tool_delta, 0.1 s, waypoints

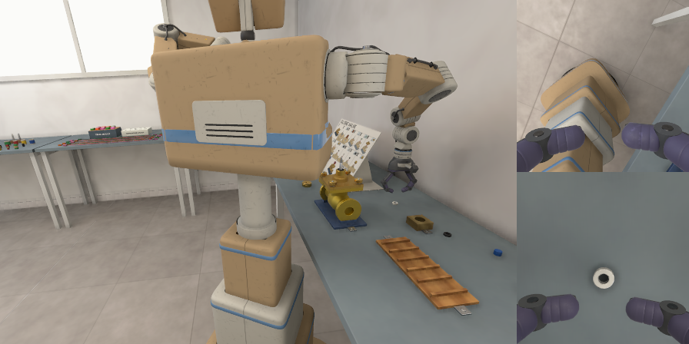R 528 452 945, 0 100 0, -100 0 -5, 32, tips 0 -25 131, 0 24 131. L -130 187 1117, 0 100 0, 83 0 56, 25, tips 0 21 130, 0 -20 131. Base. Camera 504, -2 34 94, 100 5 0

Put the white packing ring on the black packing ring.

R498501519500500499499t500500500i500500500 L500500500500500501501t500501500i500501500 B500500501
